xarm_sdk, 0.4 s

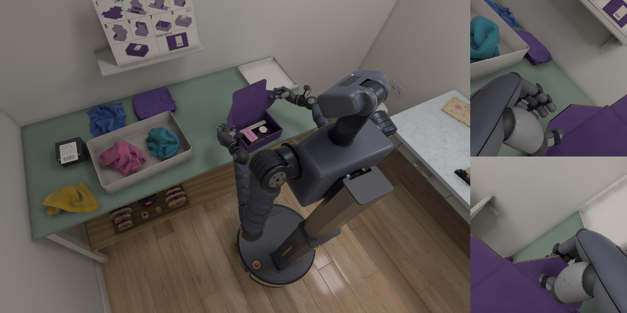R 607 -139 985, 26 94 -21, 96 -27 -4, 0, tips 16 43 122, 21 56 124, 5 56 124, -13 55 122, -28 57 110. L 490 167 990, 74 -61 -28, -61 -79 8, 24, tips 15 -27 125, 21 -66 126, 4 -66 126, -13 -66 121, -27 -69 110. Base. Camera -228 527 2001, 46 -27 -85, -41 -91 6
right.set_servo_cartesian([606.7, -139.3, 985.0, -170.7, -77.5, 65.0])
right.set_gripper_position(0)
right.move_thumb(16.0, 43.5, 122.3)
right.move_index(21.1, 55.7, 124.2)
right.move_middle(4.6, 56.0, 124.2)
right.move_ring(-13.0, 55.5, 122.1)
right.move_little(-27.6, 57.4, 109.7)
left.set_servo_cartesian([490.4, 166.5, 989.5, 163.2, -73.0, -21.8])
left.set_gripper_position(213)
left.move_thumb(14.8, -26.9, 124.6)
left.move_index(20.8, -65.9, 125.6)
left.move_middle(3.9, -66.0, 125.6)
left.move_ring(-12.6, -66.4, 121.5)
left.move_little(-27.3, -69.3, 109.6)
base.move(0.0, 0.0, 0.0)

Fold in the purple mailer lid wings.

right.set_servo_cartesian([606.8, -139.1, 984.8, -170.0, -77.4, 64.2])
right.move_thumb(17.8, 64.5, 112.3)
right.move_index(19.9, 39.8, 117.0)
right.move_middle(4.5, 50.9, 121.7)
right.move_ring(-12.4, 51.6, 120.4)
right.move_little(-27.0, 56.2, 109.3)
left.set_servo_cartesian([521.3, 164.6, 989.0, 161.7, -72.0, -20.4])
left.set_gripper_position(257)
left.move_thumb(14.8, -24.9, 124.6)
left.move_index(20.8, -68.9, 125.6)
left.move_middle(3.9, -69.0, 125.6)
left.move_ring(-12.6, -69.4, 121.5)
left.move_little(-27.3, -71.3, 109.6)
